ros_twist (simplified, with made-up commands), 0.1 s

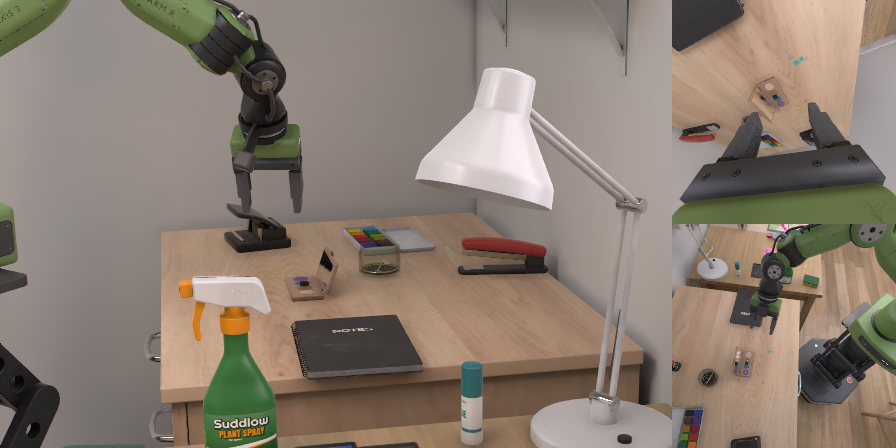R 413 -312 171, 35 22 -91, -53 85 1, 65. Camera -833 -1363 518, 78 58 -23, 59 -80 -3

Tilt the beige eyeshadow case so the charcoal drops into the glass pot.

twist: {linear: {x: 0.182, y: -0.032, z: -0.119}, angular: {x: 0.09, y: -0.31, z: 0.48}}
gripper: {position: 0.065}
